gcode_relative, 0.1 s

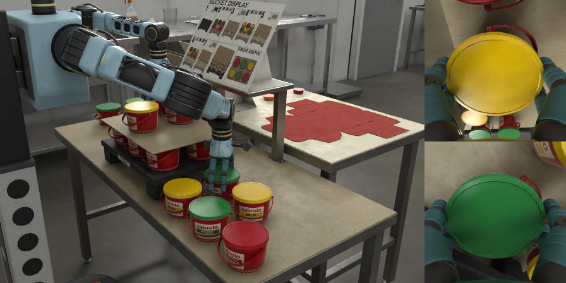R 433 -290 66, 0 0 -100, -75 -66 0, 112, tips 19 -67 131, 19 66 131, -19 67 131, -19 -67 131. L 465 132 233, 0 0 -100, -100 10 0, 105, tips 19 59 132, 19 -62 132, -19 -62 132, -19 59 132. Base. Camera -302 -1279 675, 54 76 -37, 81 -58 -1

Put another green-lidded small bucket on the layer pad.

T1 G91 G1 X0.0 Y0.0 Z0.0 A0.0 B0.0 C0.0 S105.7
T1 M100 (thumb) 0.0 6.8 1.8
T1 M100 (index) 0.0 -10.2 2.5
T1 M100 (middle) 0.0 -10.2 2.6
T1 M100 (ring) 0.0 9.5 2.0
T2 G91 G1 X0.1 Y0.2 Z-1.9 A0.0 B0.0 C0.0 S90.6
T2 M100 (thumb) -0.4 9.1 1.0
T2 M100 (index) -1.0 -15.0 6.0
T2 M100 (middle) -1.0 -15.0 6.0
T2 M100 (ring) -1.0 14.0 5.0
